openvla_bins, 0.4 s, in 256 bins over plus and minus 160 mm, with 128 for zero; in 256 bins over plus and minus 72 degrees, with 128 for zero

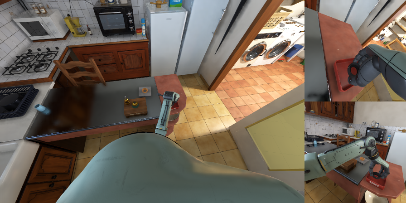R 176 5 959, 0 57 82, 59 -66 46, 53, tips 20 20 148, 28 91 150, 5 93 150, -16 86 146. Camera 852, 0 -57 -82

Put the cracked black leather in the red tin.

129 143 149 128 128 128 84 128 128 128 128 128 128 128 128 128 128 128 128
